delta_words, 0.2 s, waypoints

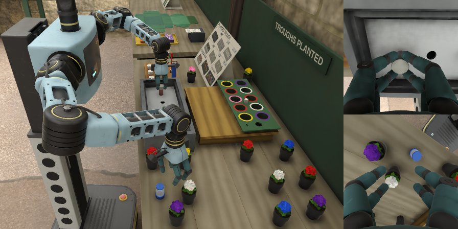R 22 710 656, 0 100 0, -61 -1 80, 48, tips 19 -33 131, 19 32 131, -19 32 131, -19 -32 131. L -36 747 1279, 1 100 2, 13 1 -99, 5, tips 19 9 131, 19 -12 131, -19 -12 130, -19 11 130. Base. Camera 862, 1 59 81, 100 -2 0

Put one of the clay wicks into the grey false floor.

R right 0 tipaway 0 open 1t500500500i500501501m500501501r500499501 L down 22 tipaway 0 close 5t499494497i500509496m500509496r500493497 B500500500
